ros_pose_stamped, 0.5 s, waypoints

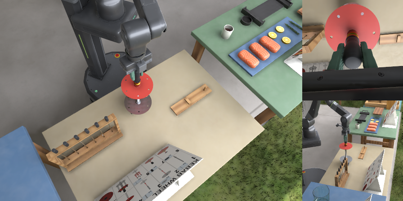R 390 -400 319, 0 0 -100, 55 84 0, 29. Base. Camera 587 -812 1000, -13 43 -89, 93 36 3
pose: {position: {x: 0.3897, y: -0.4002, z: 0.3188}, orientation: {x: -0.284, y: -0.959, z: -0.002, w: 0.001}}
gripper: {position: 0.0290}
base: {forward: 0.0000, left: 0.0000, turn_left: 0.000}

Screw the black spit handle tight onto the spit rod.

pose: {position: {x: 0.3892, y: -0.4007, z: 0.3190}, orientation: {x: -0.744, y: -0.668, z: 0.003, w: 0.003}}
gripper: {position: 0.0010}
base: {forward: -0.0001, left: -0.0002, turn_left: 0.000}
